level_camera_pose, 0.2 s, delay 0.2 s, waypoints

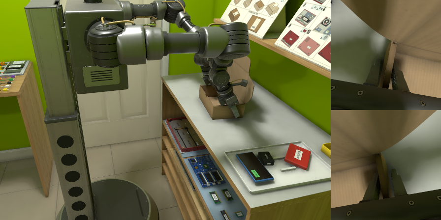R 324 605 1056, 46 88 7, 16 0 -99, 24. L 288 605 1274, 47 88 7, 16 -1 -99, 24. Base. Camera 633, 1 49 87, 100 -1 0
R581651514546588507516500401024 L572651568547588507516499401024 B500500500

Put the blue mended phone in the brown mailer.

R573636509546588508517500401028 L564637570547588508518499402028 B501500500
